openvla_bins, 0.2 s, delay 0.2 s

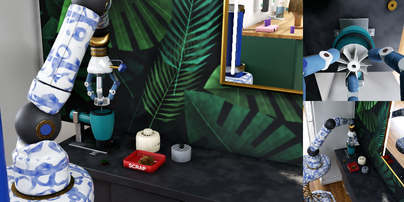R -171 -11 1529, 1 95 30, -86 16 -48, 47, tips 0 -31 146, 27 16 146, -28 15 146. Base. Camera 1481, 0 -95 -30

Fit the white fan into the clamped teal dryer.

128 130 129 128 128 128 57 128 128 128 128 128 128 128 128 128 128 128 128
